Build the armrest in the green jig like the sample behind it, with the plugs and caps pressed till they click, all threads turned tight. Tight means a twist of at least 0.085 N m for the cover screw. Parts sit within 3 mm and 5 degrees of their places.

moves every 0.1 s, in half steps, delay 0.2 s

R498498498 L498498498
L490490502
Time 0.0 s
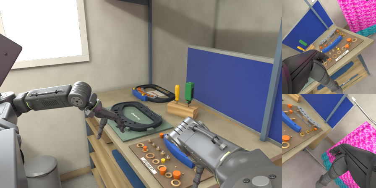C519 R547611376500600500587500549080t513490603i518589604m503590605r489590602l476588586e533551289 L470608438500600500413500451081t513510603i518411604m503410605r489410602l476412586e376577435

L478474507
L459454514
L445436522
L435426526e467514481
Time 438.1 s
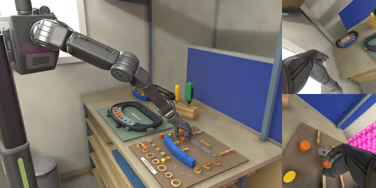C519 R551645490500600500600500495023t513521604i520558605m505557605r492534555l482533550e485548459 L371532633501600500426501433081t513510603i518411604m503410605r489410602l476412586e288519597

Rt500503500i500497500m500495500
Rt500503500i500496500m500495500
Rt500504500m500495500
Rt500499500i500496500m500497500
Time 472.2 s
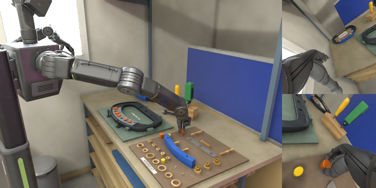C519 R552645510500600500543500590022t513521604i520555605m505555606r492534550l482533545e490562458 L371562633501600500426501433081t513510603i518411604m503410605r489410602l476412586e287549597

R486426507500494500500
R473422515500486502500
R455432526502472502500
R439446536502460502500
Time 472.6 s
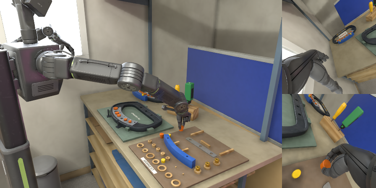C519 R550635512500600500540500592022t513521604i520555605m505555606r492535548l482534544e490554455 L371562633501600500426501433081t513510603i518411604m503410605r489410602l476412586e287549597

R426458545502452500500t500509498i500496499m500495498r499501499l500501500
R420466551500448500500t500510498i500495499m500494498l500501499
R418470553500448500500t500511498
R416474555500446502500
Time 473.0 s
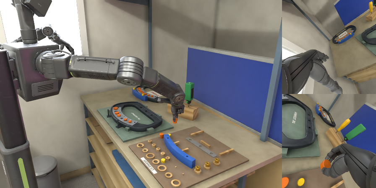C519 R541629518500600500520500598022t513521604i520555605m505555606r491536548l482534544e490549452 L371562633501600500426501433081t513510603i518411604m503410605r489410602l476412586e287549597

R416478555500446502500
R416482553502446502500r500501499
R416486553502448500500
R416488551502448500500
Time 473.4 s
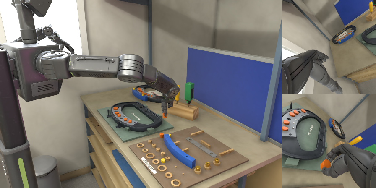C519 R528626526500600500491500600021t513521605i520555605m505555606r491536547l482535543e490548454 L371562633501600500426501433081t513510603i518411604m503410605r489410602l476412586e287549597

R416490553500446500500t500509498i499496499m500495498
R416492553500446500500t500508498i499497499
R416496553500446502500r500499501
R416496553500448502500l500500501
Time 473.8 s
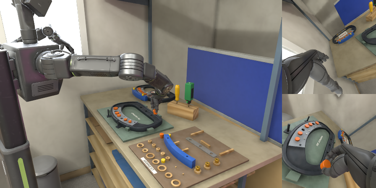C519 R516624535500600500464500593022t512521605i520555605m505555606r491536547l482535543e491547458 L371562633501600500426501433081t513510603i518411604m503410605r489410602l476412586e288549597

R416498553500448502500
R416498553500448500500
R416500553502448500500
R416500553502446500500
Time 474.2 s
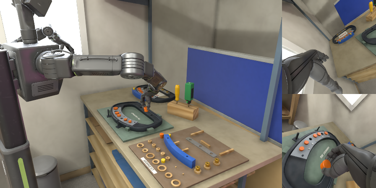C519 R503624543500600500439500579022t512520604i520555605m505555605r491535548l482535544e492548466 L371562633501600500426501433081t513510603i518411604m503410605r489410602l476412586e287549597

R416502553500446500500
R416502553500446500500
R416504553502448500500
R416506553506448500500
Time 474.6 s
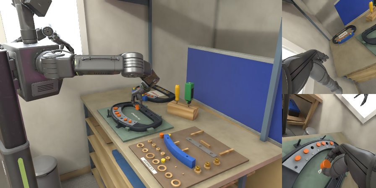C519 R489625553500600500417500556022t512520604i520555605m505555605r491535548l482535544e491549476 L371562633501600500426501433081t513510603i518411604m503410605r489410602l476412586e287549597

R414510553510450498500
R412512553514450497500t500509498
R410514553518452497500t500510498i500496499
R410516555520452497500t500511497r500501499l500500499
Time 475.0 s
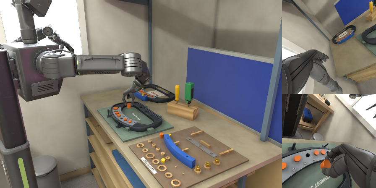C519 R476626561501600505405499532022t512520604i520555605m505555605r491535548l481535544e489552487 L371562633501600500426501433081t513510603i518411604m503410605r489410602l476412586e287549597

R412520553522452497500
R418526549520452497500m500494498
R437536536518456497500t501510498i499495499
R457540522516462499500
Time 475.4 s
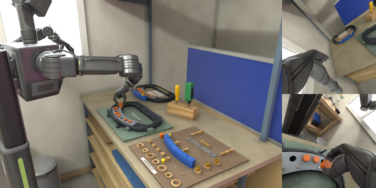C519 R462630570500599516400499506021t512521604i520555605m505556606r491536547l481535543e485555496 L371562633501600500426501433081t513510603i518411604m503410605r489410602l476412586e287549597

R478534509512474498500
Rt501509498i499496498m500495498
Rt501508499i499497499m500496499
hold
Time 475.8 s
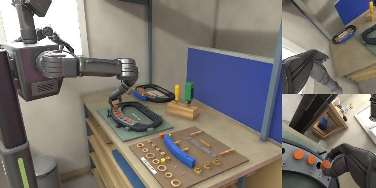C519 R458635573498598521400499492022t512521604i520554605m505555605r491536547l481535543e482560501 L371562633501600500426501433081t513510603i518411604m503410605r489410602l476412586e287549597

Rr500499501l501500501
hold
hold
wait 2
R502500496
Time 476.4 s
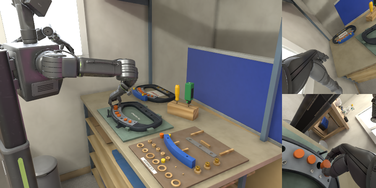C519 R458635573498598521400500492022t512521605i520555605m506556606r491535548l482535544e482560501 L371562633501600500426501433081t513510603i518411604m503410605r489410602l476412586e287549597

hold
hold
R500498496
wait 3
R498506494504500498500
R498514492506500496500
R498516490
R500514490
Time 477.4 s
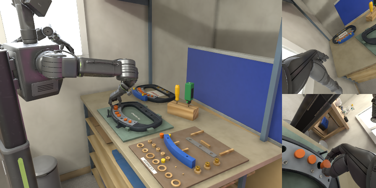C519 R458636572498597523400500492022t512521605i520555605m506556606r491535548l482535544e483561500 L371562633501600500426501433081t513510603i518411604m503410605r489410602l476412586e287549597

R500508492500500498500
R500504492494500500500
R498502498482500499500
R500502504470500499500t502508498
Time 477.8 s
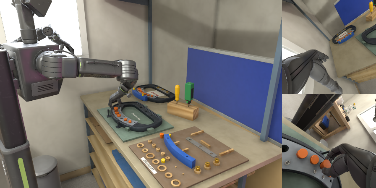C519 R458638571500597524400502492022t512521605i520555605m506556606r491535548l482535544e483561500 L371562633501600500426501433081t513510603i518411604m503410605r489410602l476412586e287549597

R500504510466500497500
R500508510470500497500
R498512508
R498516502t502509498m499494498
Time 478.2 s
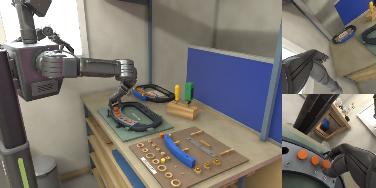C519 R458638572500600508400501492022t513521604i520555605m505556606r491535548l482535544e478561508 L371562633501600500426501433081t513510603i518411604m503410605r489410602l476412586e287549597

Rt501508498m499495498r500501499
hold
hold
R500500498t500508499
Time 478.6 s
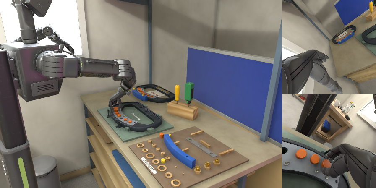C519 R458640573501600504400501492022t514521604i520555605m505555606r492536548l482535544e476563510 L371562633501600500426501433081t513510603i518411604m503410605r489410602l476412586e288549597

hold
hold
Rt499506499i500497499m500497499
Rt500502500i500499500m500499500
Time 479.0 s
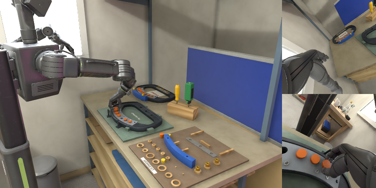C519 R458641573501600504400501492022t514520605i520555605m505555605r492536548l482535544e476563510 L371562633501600500426501433081t513510603i518411604m503410605r489410602l476412586e287549597

Rt500499500i500501500m500501500
Ri500502500m500501500
Rt500498500i500502500m500502500
Rt500498500i500503500m500503500
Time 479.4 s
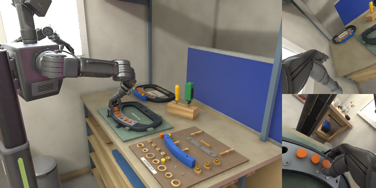C519 R458641573501600504400501492025t513519605i520556605m505556606r492536548l482535544e476563510 L371562633501600500426501433081t513510603i518411604m503410605r489410602l476412586e287549597

Rt500495500i500506500m500507500r500499501l500500501
Rt500497500
Rr500497503l500498505
Rr500497504
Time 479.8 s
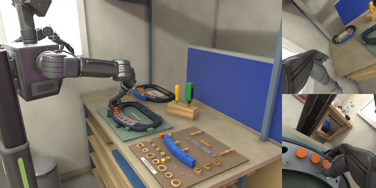C519 R458641573501600504400501492032t513516605i520560605m505561606r492536548l482535544e476563510 L371562633501600500426501433081t513510603i518411604m503410605r489410602l476412586e287549597

Rm501500499r500499506l500500503
Rl501500501
R500496496l501500501
R500486496l500500501
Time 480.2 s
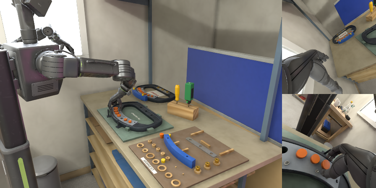C519 R458641573501600504400501492035t513515605i520563605m505563605r492533553l482533548e476563510 L371562633501600500426501433081t513510603i518411604m503410605r489410602l476412586e287549597

R500474496r500500501l500500501
R500460498l500500501
R498454498
R498462498
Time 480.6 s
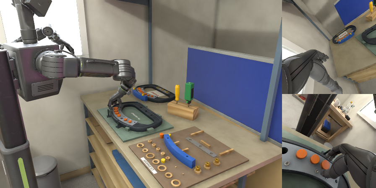C519 R458639572501600504400501492035t513515605i520563605m506563605r492534555l482533549e477561509 L371562633501600500426501433081t513510603i518411604m503410605r489410602l476412586e287549597

hold
hold
hold
hold
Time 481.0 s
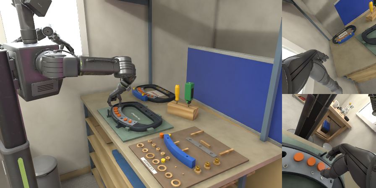C519 R458633573501600504400501492035t513515605i520563605m506563605r492534556l482533550e478558509 L371562633501600500426501433081t513510603i518411604m503410605r489410602l476412586e287549597

R500484498
R500470498
R500460498
R500462496
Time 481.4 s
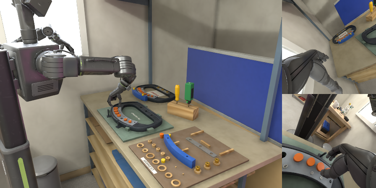C519 R458632573501600504400501492035t513515605i520563605m506563605r492534556l482533550e479557508 L371562633501600500426501433081t513510603i518411604m503410605r489410602l476412586e287549597

R498474496
hold
hold
R500496498
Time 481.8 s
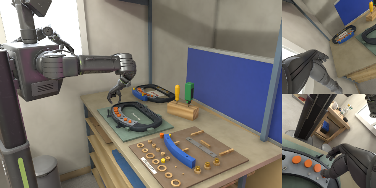C519 R458627573501600504400501492035t513515605i520563605m506563605r492534556l482533550e480555508 L371562633501600500426501433081t513510603i518411604m503410605r489410602l476412586e287549597

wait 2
R500496496 L500494496
R500486496e498484504 L500484496e502486502
R500470496e498468504 L500468496e502470502
R500450496e498450504 L500450496e502452502
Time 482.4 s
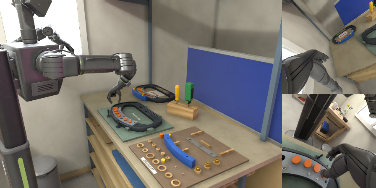C519 R458626573501600504400501492035t513515605i520563605m506563605r492534556l482533550e480554508 L371562633501600500426501433081t513510603i518411604m503410605r489410602l476412586e288549597

R498434498e498438504 L498434496e502440502
R498424498e500432502 L498424496e504434504
R500428498e500434502 L500428496e504436504
R500438496e500442502 L500438496e504442504
